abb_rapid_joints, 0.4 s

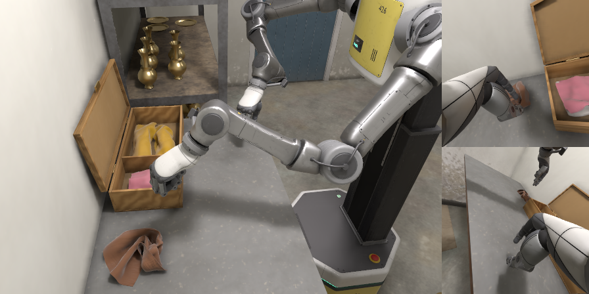R joints 60 48 -98 125 11 -48 73, 489 -20 82, 4 6 -100, 67 74 7, 21, tips 14 25 134, 16 77 135, 7 47 80, -11 43 72. L joints 38 23 -9 84 11 -81 43, 778 333 160, 9 -13 -99, -91 -41 -3, 8, tips 16 -33 134, 16 -68 135, 7 -47 80, -11 -43 71. Torso joints 789. Base. Camera 710 925 742, -9 -78 -61, -99 12 0
T_ROB_R: MoveAbsJ [60.5,48.0,-98.1,125.3,11.3,-48.2,72.8], vmax, fine, tool0;
T_ROB_R: g_MoveTo 20.7;
T_ROB_R: Set_thumb [14.4,25.1,134.1];
T_ROB_R: Set_index [16.1,76.7,135.3];
T_ROB_R: Set_middle [7.1,47.4,79.7];
T_ROB_R: Set_ring [-10.7,43.2,71.8];
T_ROB_L: MoveAbsJ [37.6,22.7,-9.1,83.7,10.5,-80.9,42.7], vmax, fine, tool0;
T_ROB_L: g_MoveTo 7.8;
T_ROB_L: Set_thumb [15.7,-33.2,134.2];
T_ROB_L: Set_index [16.5,-67.6,135.4];
T_ROB_L: Set_middle [6.7,-46.9,80.3];
T_ROB_L: Set_ring [-10.7,-43.5,71.2];
Set_torso [788.6];
Set_base [0.0,0.0,0.0];

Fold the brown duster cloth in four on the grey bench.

T_ROB_R: g_MoveTo 21.1;
T_ROB_R: Set_thumb [14.7,25.0,134.1];
T_ROB_R: Set_index [16.0,76.7,135.2];
T_ROB_R: Set_middle [7.1,47.4,79.9];
T_ROB_R: Set_ring [-10.7,43.6,71.7];
T_ROB_L: MoveAbsJ [34.3,24.3,-2.4,80.7,8.3,-77.7,50.8], vmax, fine, tool0;
T_ROB_L: g_MoveTo 8.7;
T_ROB_L: Set_thumb [15.7,-32.3,134.3];
T_ROB_L: Set_index [16.8,-68.4,136.0];
T_ROB_L: Set_middle [6.5,-46.9,80.7];
T_ROB_L: Set_ring [-10.7,-44.0,71.1];
Set_base [-0.1,0.0,0.0];
